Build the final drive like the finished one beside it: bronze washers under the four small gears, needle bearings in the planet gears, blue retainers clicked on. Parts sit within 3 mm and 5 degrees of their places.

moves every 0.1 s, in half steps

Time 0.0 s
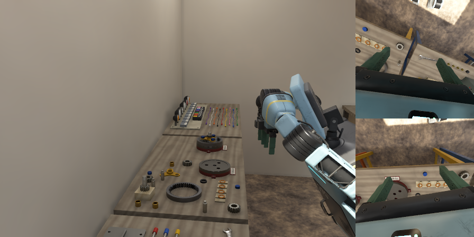C515 R613649679499600500502500400110e682605713 L596624592499600500503500400110e604593519

hold
R500494500 L502494500e491508504
R502480500e499490506 L502478500e481512510
R502462500500500502500e498478508 L502460500500500502500e480504514
R500450500e498466508 L502450500e485492517
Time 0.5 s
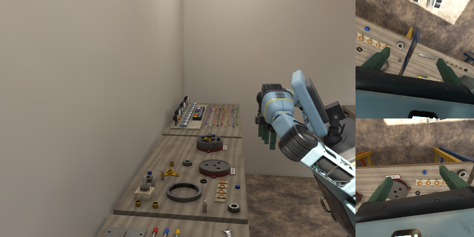C515 R613642679498600499502499400110e682602713 L597617592498600500503500400110e601594521

R500444500e497458503 L502444500e494482517
R500452500e497460503 L502452500500500500500e497480512
R500460500e497462505 L500460500e500478508
R500466500e496462507 L498468500e501476504
R498480500e494468509 L496482499500500498500e500478498
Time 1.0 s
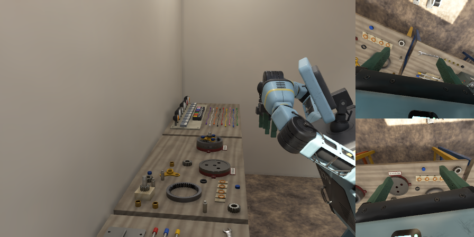C515 R613630679498600499502499400110e681591715 L597605592498600500503500400110e601588524

R496498499500500498500e492486506 L496500501
hold
hold
hold
hold
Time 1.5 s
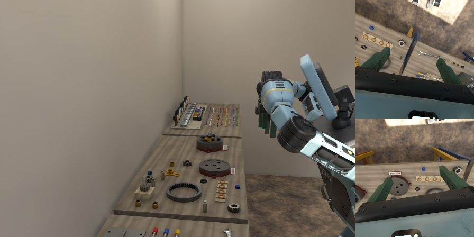C515 R613631679499600499502499400110e680589715 L596606592499600500503500400110e600587524

hold
B501498500
B503495500
B504491499
B505488499
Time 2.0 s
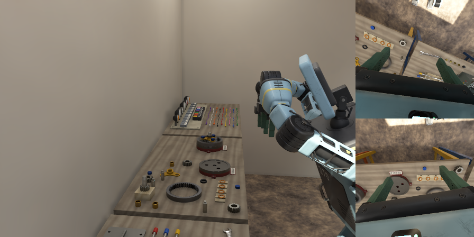C515 R612631681499600500502500400110e679589717 L595606594499600500503500400110e599587526

B507485499
B508483499
L498500500 B509480499
B511477499
B512475499
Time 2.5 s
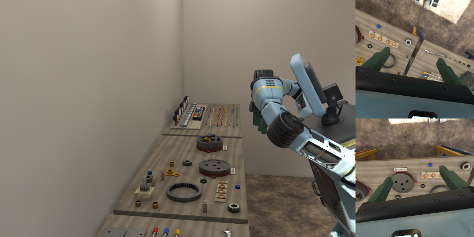C515 R607631692499600500501500400110e675589727 L590606605499600500502500400110e594587536

B513473499
B514470499
B515468498
B515467498
B516465498
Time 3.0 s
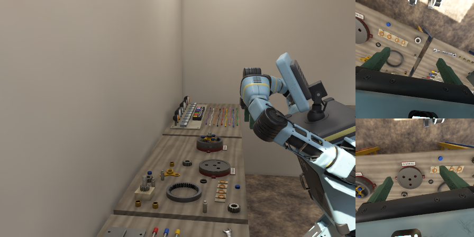C515 R599631710499600499501499400110e668589744 L582606623499600500502500400110e586587553

B517464498
B518463498
B518462498
B518461498
B518460498
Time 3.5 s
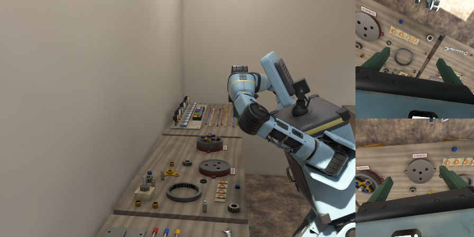C515 R591631729499600499500499400110e659589764 L573606642499600500501500400110e576587574

B519460498
B519461498
B518461498
B518461498
B518462498
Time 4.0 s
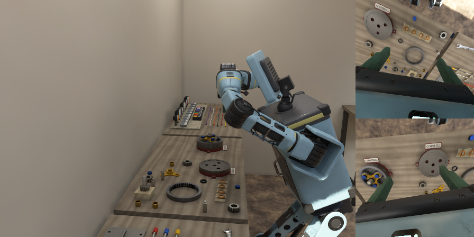C515 R582631751499600499499499400110e650589786 L563606664499600500500500400110e566587596

B517464498
B516465498
B516466498
B515468498
B514470499
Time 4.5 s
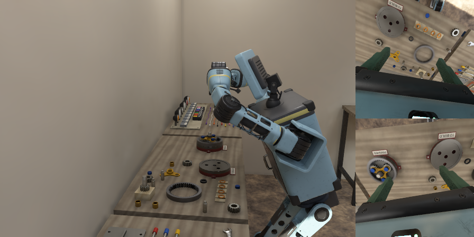C515 R573631772499600499498499400110e642589805 L554606686499600500499500400110e556587616

B513472499
B512475499
B511477498
B509480499
B508482499
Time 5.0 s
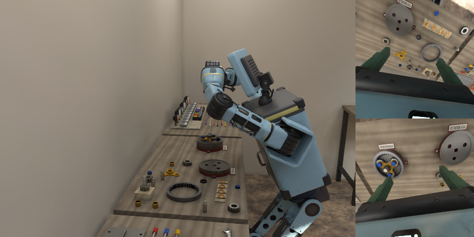C515 R568631786499600499498499400110e637589818 L548606699499600500499500400110e550587630

B507485499
B506488499
B504491500
B503494500
hold
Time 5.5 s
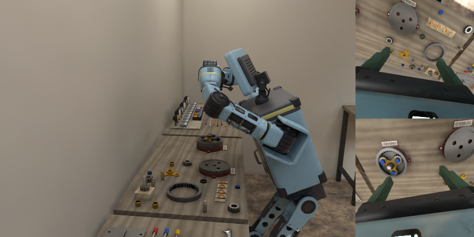C515 R566631791499600499498499400110e634589824 L546606704499600500499500400110e547587636

hold
hold
hold
R498502501
R495504503498502501500
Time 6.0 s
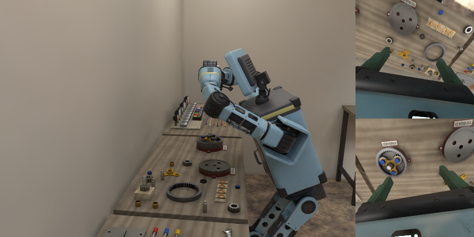C515 R566631791499600499498499400110e634589824 L546606704499600500499500400110e547587636

R491504504493504502500
R488506507491506502500e495524511
R484510508489506503500e492532515
R479514511486508505500e492538517
R475518510484510504500e487544517
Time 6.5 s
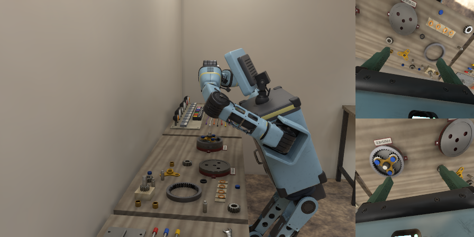C515 R561634793495599489492489401110e633596828 L546606704499600500499500400110e547587636

R469522509483512504500e481550518
R463526509483512504500e477552517
R459530508481512503500e473558516
R456534504479512501500e468562515
R449538498479510501500e462562511
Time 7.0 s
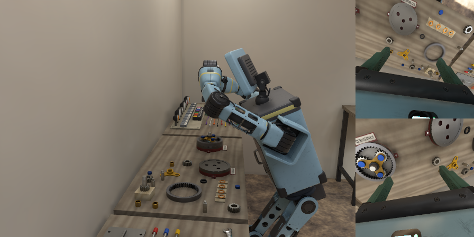C515 R552641795491596473482472406110e626611832 L546606704499600500499500400110e547587636

R444544492480510499500e452566509
R440548485478510497500e444570503
R433548477480508497500e436564499
R432554467483506496500e432560491
R427552455485504494500e424558483
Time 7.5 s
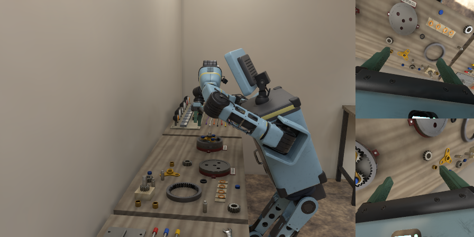C515 R533655789492589455473454415110e610629832 L546606704499600500499500400110e547587636

R427552445487504493500e416554475
R426550434490502491500e416542471
R428550425494498490500e410534463
R430542417498496491500e406528454
R432538409502496492500e408520446
